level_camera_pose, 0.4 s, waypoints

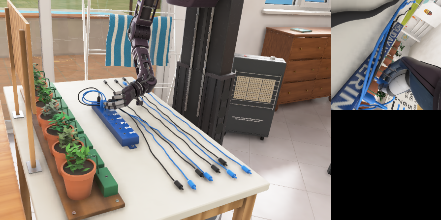R -175 476 1098, -95 21 -23, 24 -2 -97, 8, tips 13 29 104, 20 50 105, 5 50 105, -8 36 47, -18 35 43. Base. Camera 536, 4 40 92, 100 -9 0
R456619525405521477524498403008t500500500i500500500m500500500r500500500l500500500 B500500500

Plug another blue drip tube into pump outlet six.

R456620525405519476524501403000t501517494i499491497m500492496l501499501
